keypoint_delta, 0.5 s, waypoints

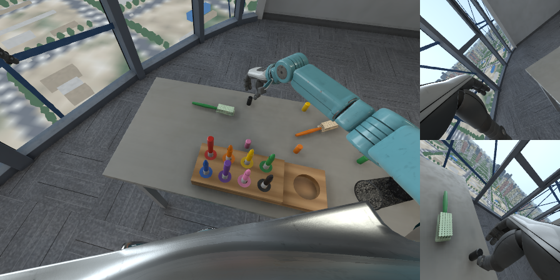R 165 545 541, -2 100 4, -45 -5 89, 37, tips 15 21 125, 21 73 126, 5 72 126. L -493 308 349, 0 99 14, 1 14 -99, 96, tips 15 12 123, 21 -106 124, 4 -106 125. Base. Head -10 60. Camera 616, 0 86 51, 100 0 0

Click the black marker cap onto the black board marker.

R500523499502500496498499504t500500500i500500500m500500500 L500500500 B500500500
